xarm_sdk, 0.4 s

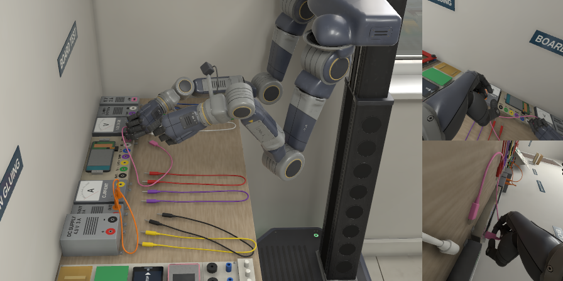R 647 24 48, 91 -2 -42, 3 100 3, 3, tips 18 34 106, 19 59 108, 6 45 62, -11 44 56, -22 42 50. L 513 296 242, 50 -64 -59, -79 -62 0, 7, tips 17 -31 107, 18 -62 108, 7 -44 74, -10 -40 66, -22 -39 60. Base. Camera 422 1518 999, -3 -83 -55, -100 3 1
right.set_servo_cartesian([646.6, 24.0, 47.5, 175.5, 64.8, 174.0])
right.set_gripper_position(28)
right.move_thumb(17.6, 33.9, 105.8)
right.move_index(18.6, 58.7, 107.8)
right.move_middle(6.5, 45.4, 62.3)
right.move_ring(-10.6, 43.6, 55.6)
right.move_little(-22.3, 42.4, 50.4)
left.set_servo_cartesian([513.0, 295.6, 241.7, -179.9, -54.1, -51.9])
left.set_gripper_position(59)
left.move_thumb(17.3, -31.3, 106.7)
left.move_index(17.8, -62.5, 107.8)
left.move_middle(6.6, -43.5, 73.8)
left.move_ring(-9.7, -40.3, 65.9)
left.move_little(-21.6, -39.0, 59.6)
base.move(0.0, 0.0, 0.0)

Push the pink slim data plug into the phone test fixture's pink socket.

right.set_servo_cartesian([644.1, 23.6, 42.6, 175.3, 64.9, 173.3])
right.set_gripper_position(0)
right.move_thumb(19.6, 47.9, 98.8)
right.move_index(21.8, 41.8, 96.7)
right.move_middle(6.5, 45.0, 62.7)
right.move_ring(-10.4, 43.4, 55.9)
right.move_little(-21.9, 42.4, 50.2)
left.set_servo_cartesian([512.9, 296.0, 241.6, -179.9, -54.1, -51.8])
left.move_thumb(17.3, -31.2, 106.7)
left.move_index(17.8, -61.9, 107.8)
left.move_middle(6.5, -43.6, 73.1)
left.move_ring(-9.7, -40.2, 65.7)
left.move_little(-21.2, -39.1, 59.0)
